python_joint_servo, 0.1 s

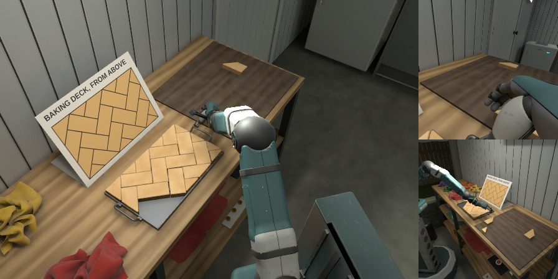R joints 92 47 90 -9 46, 64 -721 80, 42 -39 -82, -61 -79 6, 60, tips 15 10 124, 21 84 125, 4 85 125. Torso joints 639. Base. Camera 309 245 1114, -19 -63 -76, -97 26 3
arm.servo_j([1.613, 0.818, 1.568, -0.152, 0.810])
arm.gripper.move(0.060)
arm.move_thumb(0.015, 0.010, 0.124)
arm.move_index(0.021, 0.084, 0.125)
arm.move_middle(0.004, 0.085, 0.125)
torso.move(0.639)
base.move(0.000, 0.000, 0.000)

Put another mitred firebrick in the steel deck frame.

arm.servo_j([1.615, 0.818, 1.568, -0.152, 0.809])
base.move(0.017, -0.001, -0.097)
